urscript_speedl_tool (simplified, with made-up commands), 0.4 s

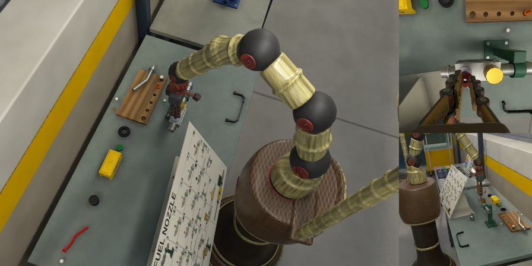R 24 1311 770, -1 100 0, 30 1 95, 13. Base. Camera 1556, 8 89 45, 100 -9 0

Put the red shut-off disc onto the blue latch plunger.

speedl(in_tool([0.004, -0.001, 0.024, -0.01, 0.02, 0.00]), a=5)
rq_move(236)
set_base([0.000, 0.000, 0.000])
